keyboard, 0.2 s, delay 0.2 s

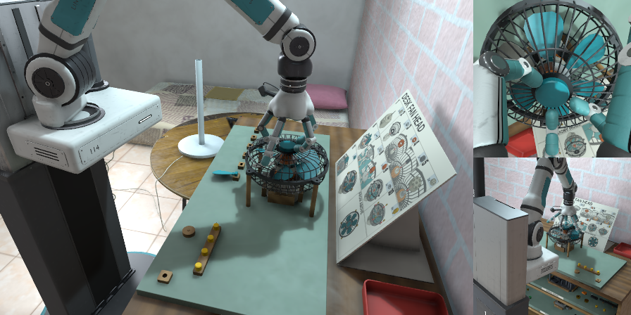R 128 404 720, 0 100 0, 97 0 -26, 47, tips 0 -32 133, 113 -37 129, 18 25 132, -19 25 133, -113 -36 129. Base. Camera 567, 0 52 85, 100 0 0

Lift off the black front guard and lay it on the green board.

> x3 thumb 0 2 -1 middle -1 -3 0 ring 2 -2 -1
